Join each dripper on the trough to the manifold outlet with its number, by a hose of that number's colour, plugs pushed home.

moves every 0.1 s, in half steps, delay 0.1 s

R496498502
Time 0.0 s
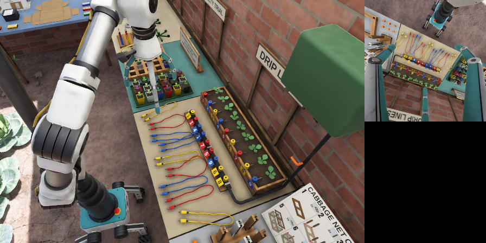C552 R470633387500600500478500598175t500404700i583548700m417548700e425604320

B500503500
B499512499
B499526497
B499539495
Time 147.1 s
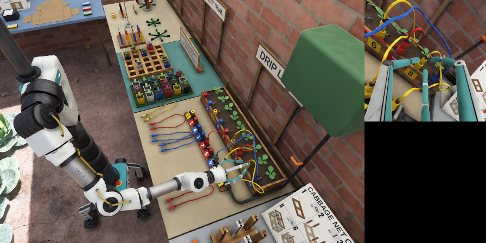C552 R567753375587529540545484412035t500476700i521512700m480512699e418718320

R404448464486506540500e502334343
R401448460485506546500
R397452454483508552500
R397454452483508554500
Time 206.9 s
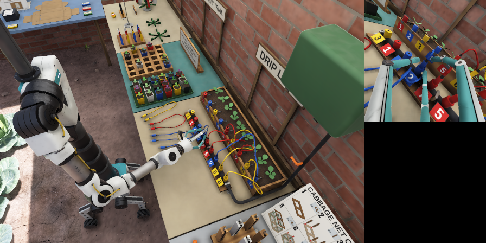C552 R525770440567523570573493432038t500476699i521512699m475513700e403735338

R496498500m498500501
R491496495m499500501
R482492486m500500501
R471486473498502504500m500500501
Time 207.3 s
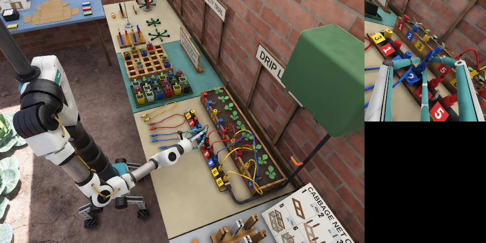C552 R524770439567524570573493432036t500477699i521512699m476512700e403735337

R460476462497504508500m501500500
R455466458492506517500m502499499
R456458462487510526500m503499499
R460454466482512536500e578388381
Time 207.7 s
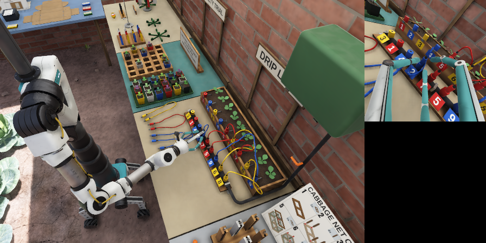C552 R518765432567533567571496430035t500477699i521512699m478512700e403730325

R461456470480516542500e598372393
R457462472476516545500e598374417
R451470477477518547500e587390445
R446476485475516547500e575412470
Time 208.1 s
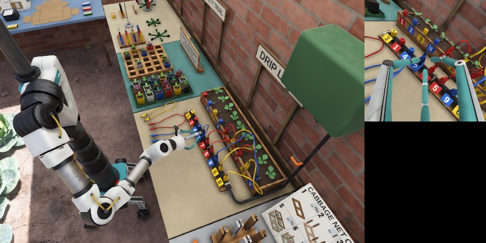C552 R512761428564551557566503425034t500477699i521512699m479512700e417712312

R441480494475516549500e567432491
R440484500475516547500e563448508
R438486502475516547500
R438486504475516547500
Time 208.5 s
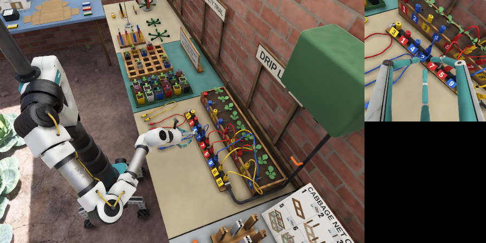C552 R503760426553572544557508418034t500477699i521512699m479512700e426704312

R440484504475516547500
R440486506477516547500
R442486504477516547500
R444492504477516547500e554476551
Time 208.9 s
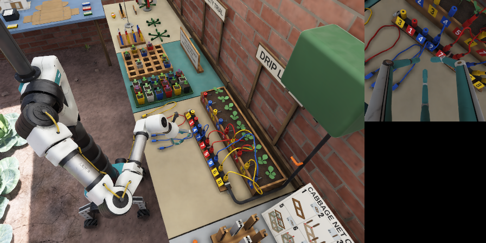C552 R493760425537588531547511413034t500477699i521512699m479512700e435700318

R446496504475516547500e552478553
R448506505475516547500e548482557
R450514505477516547500
R452522505477516547500
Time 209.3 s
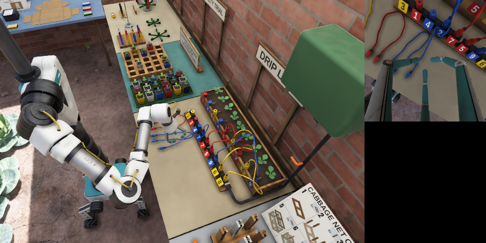C552 R484761425516597516537509408034t500477699i521512699m479512700e442697327

R454526505477516547500
R454528505477516547500
R454532505476516545500
R458536504478516542500
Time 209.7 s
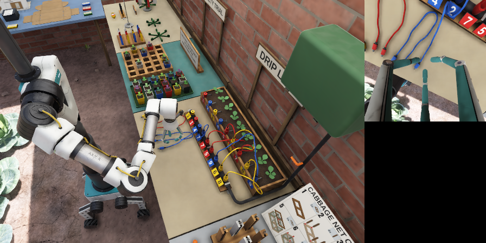C552 R476766424492600504527506404034t500477699i521512699m479512700e447698337

R462540504480514536500
R470548501485510528500
R476554500490506517500
R482550500495504509500
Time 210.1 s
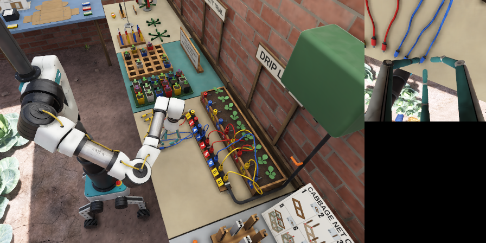C552 R470773424475597496521501402034t500477699i521512699m479512700e448701344

R488540501
R494524501
hold
hold
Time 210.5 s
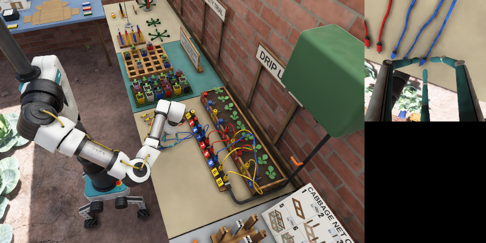C552 R469778424474596495520500402034t500477699i521512699m479512700e446703345

R498500500
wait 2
R498498502
hold
R494504501500496500500
R490512501500492498500
R484524498502486496500
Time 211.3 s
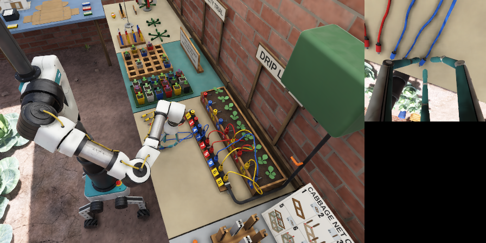C552 R468779423474596495520500402034t500477699i521512699m479512700e446703345

R482532498501482494500e495506492
R479536496502484496500
R484534498
R488528499
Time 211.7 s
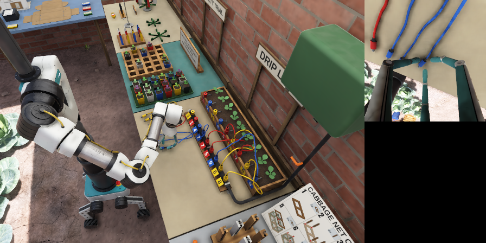C552 R466784423477597493528500404034t500477699i521512699m479512700e445705344

R492520499
R494512501
hold
Rt500505500i499499502m505498500
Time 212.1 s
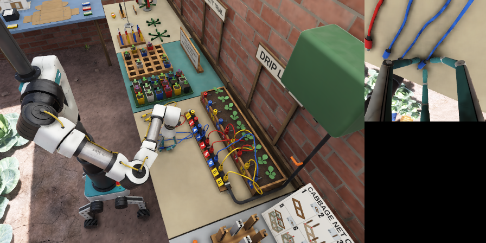C552 R466786423478597494529500404033t500477699i519511698m479512700e445705344

hold
Rt500505500i499499502m505497500
Rt500505500i500499502m505497500
Rt500505500i500499502m505497500
